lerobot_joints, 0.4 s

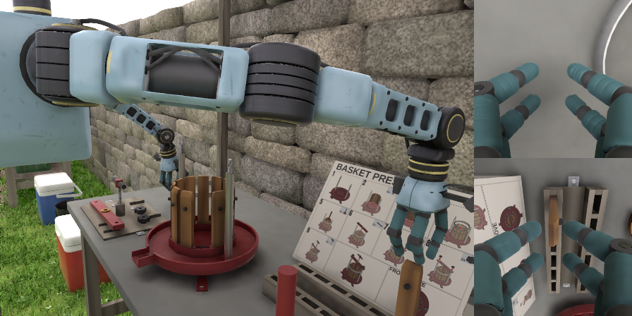R joints 86 51 -100 48 -83 79 -4, 561 -481 203, 0 0 -100, -100 0 0, 20, tips 19 -18 131, 19 18 131, -19 18 131, -19 -18 131. L joints 81 54 -122 61 -81 39 24, 553 471 64, 25 7 -97, 93 25 26, 26, tips 19 21 131, 19 -21 131, -19 -21 131, -19 21 131. Torso joints 732. Base. Camera -33 -768 493, 56 80 -22, 82 -57 3
{"right_j1.pos": 86.1, "right_j2.pos": 51.1, "right_j3.pos": -100.1, "right_j4.pos": 47.6, "right_j5.pos": -82.8, "right_j6.pos": 78.6, "right_j7.pos": -4.2, "right_grip.pos": 18, "right_thumb_x.pos": 18.7, "right_thumb_y.pos": -18.2, "right_thumb_z.pos": 130.7, "right_index_x.pos": 18.6, "right_index_y.pos": 17.7, "right_index_z.pos": 131.0, "right_middle_x.pos": -18.6, "right_middle_y.pos": 17.8, "right_middle_z.pos": 131.0, "right_ring_x.pos": -18.6, "right_ring_y.pos": -18.0, "right_ring_z.pos": 131.2, "left_j1.pos": 80.6, "left_j2.pos": 53.5, "left_j3.pos": -122.3, "left_j4.pos": 60.7, "left_j5.pos": -81.0, "left_j6.pos": 38.8, "left_j7.pos": 23.5, "left_grip.pos": 23, "left_thumb_x.pos": 18.6, "left_thumb_y.pos": 20.9, "left_thumb_z.pos": 130.8, "left_index_x.pos": 18.6, "left_index_y.pos": -21.0, "left_index_z.pos": 131.3, "left_middle_x.pos": -18.6, "left_middle_y.pos": -21.0, "left_middle_z.pos": 131.3, "left_ring_x.pos": -18.6, "left_ring_y.pos": 21.1, "left_ring_z.pos": 131.2, "t1.pos": 732.2, "forward.pos": 0.0, "left.pos": 0.0, "turn_left.pos": 0.0}

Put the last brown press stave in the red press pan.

{"right_j1.pos": 84.0, "right_j2.pos": 50.7, "right_j3.pos": -100.1, "right_j4.pos": 46.7, "right_j5.pos": -82.5, "right_j6.pos": 76.7, "right_j7.pos": -4.6, "right_grip.pos": 17, "right_thumb_x.pos": 18.7, "right_thumb_y.pos": -17.3, "right_thumb_z.pos": 130.6, "right_index_x.pos": 18.6, "right_index_y.pos": 17.8, "right_index_z.pos": 131.0, "right_middle_x.pos": -18.6, "right_middle_y.pos": 17.9, "right_middle_z.pos": 130.9, "right_ring_x.pos": -18.6, "right_ring_y.pos": -17.6, "right_ring_z.pos": 131.1, "left_j1.pos": 80.6, "left_j2.pos": 53.5, "left_j3.pos": -122.3, "left_j4.pos": 60.6, "left_j5.pos": -81.0, "left_j6.pos": 38.8, "left_j7.pos": 23.5, "left_grip.pos": 23, "left_thumb_x.pos": 18.6, "left_thumb_y.pos": 20.2, "left_thumb_z.pos": 130.5, "left_index_x.pos": 18.6, "left_index_y.pos": -21.1, "left_index_z.pos": 131.6, "left_middle_x.pos": -18.6, "left_middle_y.pos": -21.1, "left_middle_z.pos": 131.6, "left_ring_x.pos": -18.6, "left_ring_y.pos": 21.2, "left_ring_z.pos": 131.5, "t1.pos": 732.2, "forward.pos": 0.0, "left.pos": 0.0, "turn_left.pos": 0.0}
